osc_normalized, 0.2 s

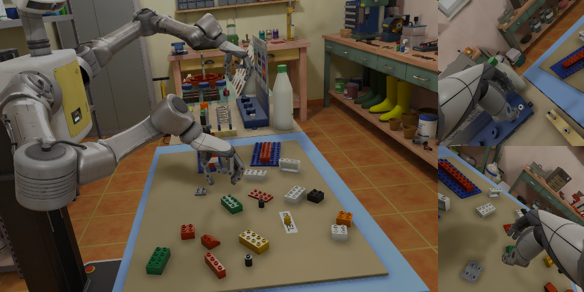R 577 -292 69, 1 0 -100, 100 -7 1, 44, tips 14 21 134, 25 81 135, 7 81 135, -11 44 71. L 684 272 228, 0 0 -100, -98 21 0, 44, tips 14 -21 134, 26 -81 135, 7 -81 135, -11 -44 71. Base. Camera 575 -1170 520, 0 93 -37, 99 -4 -9

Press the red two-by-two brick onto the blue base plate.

[-0.155, -0.264, 0.000, 0.002, -0.003, 0.050, 0.16, 0.000, 0.000, 0.000, 0.000, 0.000, 0.000, 0.000, 0.000, 0.000, 0.000, 0.000, 0.000, 0.000, -0.003, 0.001, 0.000, 0.000, 0.000, 0.15, 0.000, 0.000, 0.000, 0.000, 0.000, 0.000, 0.000, 0.000, 0.000, 0.000, 0.000, 0.000, 0.000, 0.000, 0.000]
